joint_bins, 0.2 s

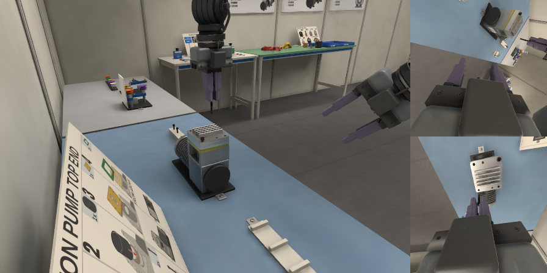R joints 90 12 -111 111 -70 -8 120, 348 -22 249, 0 0 -100, 93 -38 0, 9. L joints 52 85 -92 116 -36 22 115, 300 283 227, 0 -71 -71, 0 -71 71, 58. Torso joints 655. Base. Camera 854 408 434, -67 -61 -42, -66 75 -3

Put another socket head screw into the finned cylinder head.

128 106 128 99 131 138 123 0 127 127 127 127 129 128 127 156 130 128 128 128
